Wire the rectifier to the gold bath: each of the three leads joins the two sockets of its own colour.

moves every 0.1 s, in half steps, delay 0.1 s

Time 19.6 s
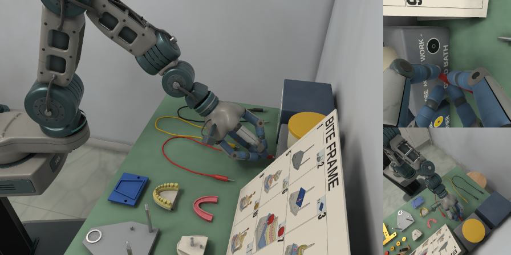C538 R539641402571567480473552581024t500471657i514500659m500514659r482500657e442546417

R513498494
R515498495
R518500495
R519500493
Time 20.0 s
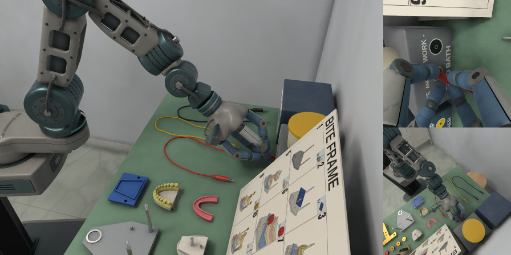C538 R541641402571568480473552581024t500471657i514500659m500514659r482500657e443547416

R519498493
R522498492
R522500492
R515498495
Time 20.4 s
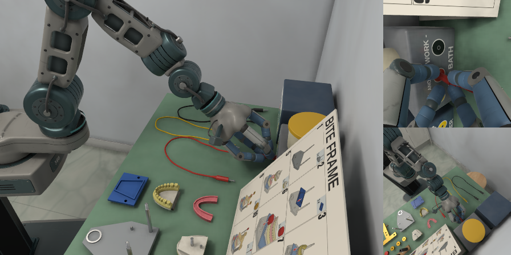C538 R542641401571568480473552581024t500471657i515500659m500514659r482500657e445547416

R509498497
R506500499
R500500500
R497500501
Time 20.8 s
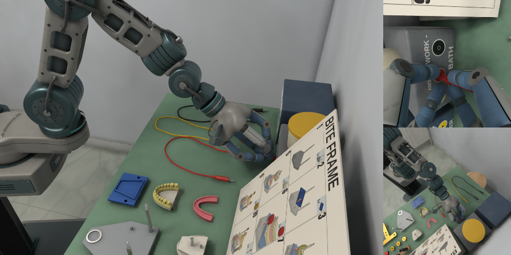C538 R542641401571568480473552581024t500471657i515500659m500514659r482500657e444547416

hold
hold
Rt500507500i508500498m500508498r496500500
R500498500i510500497m500510497
